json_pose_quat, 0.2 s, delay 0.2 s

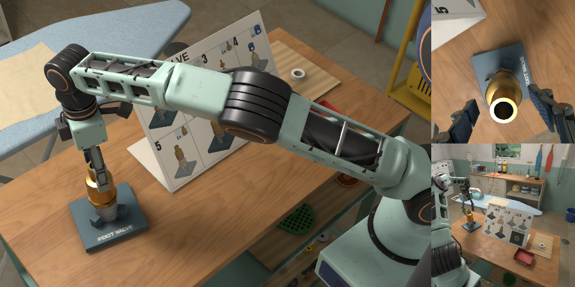R 533 390 186, 0 0 -100, -98 20 0, 78. Base. Camera -191 638 1097, 52 -41 -75, -61 -79 1
{"arm": {"position": [0.533, 0.390, 0.186], "rotation": [0.000, -0.631, 0.776, -0.003], "gripper": 0.078}, "base": [0.000, 0.000, 0.000]}

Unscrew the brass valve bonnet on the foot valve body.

{"arm": {"position": [0.533, 0.390, 0.151], "rotation": [0.000, -0.631, 0.776, -0.004]}}
